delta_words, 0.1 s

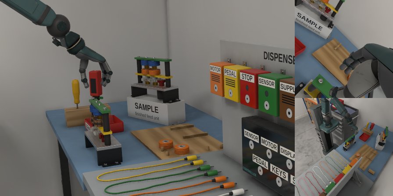R -197 263 1597, -2 100 6, 91 -1 42, 44, tips 15 18 125, 21 76 126, 4 77 126. Base. Camera 1320, -1 20 98, 100 6 0

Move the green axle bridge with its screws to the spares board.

R right 8 down 9 near 44 cw 6 open 1t500500500i500500500m500499500 B500500500
